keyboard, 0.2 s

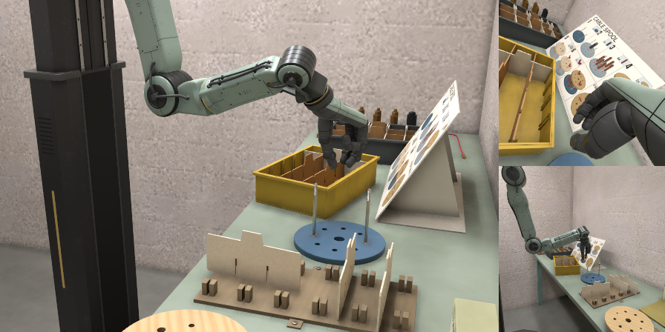R 208 387 1223, 5 100 4, 89 -6 45, 18, tips 19 38 149, 30 74 150, 8 74 150, -13 49 79. Base. Camera 541, 0 31 95, 100 0 0

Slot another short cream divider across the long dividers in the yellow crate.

> a5 f1 s47 e8
